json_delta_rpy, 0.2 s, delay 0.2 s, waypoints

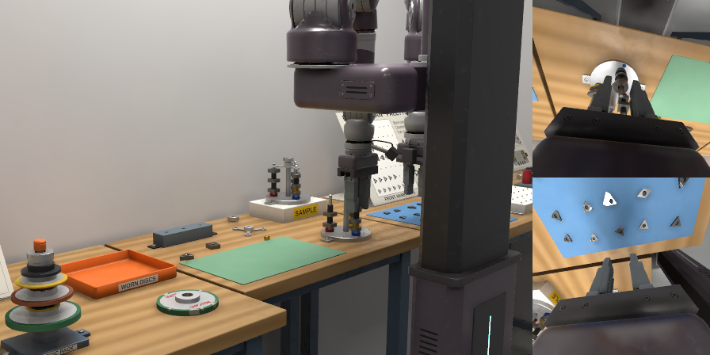R 204 -361 90, 0 0 -100, -100 0 0, 31. L 213 -127 86, 0 -1 -100, 0 100 -1, 34. Base. Camera -811 1201 446, 70 -70 -17, -71 -71 0

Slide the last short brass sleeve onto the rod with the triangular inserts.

{"right": {"position": {"x": 14.0, "y": 34.8, "z": 33.1}}, "left": {"position": {"x": 1.2, "y": 4.6, "z": 35.5}, "rotation": {"roll": 0.0, "pitch": 0.1, "yaw": -0.2}}, "base": {"forward": 0.4, "left": 0.0, "turn_left": 0.0}}
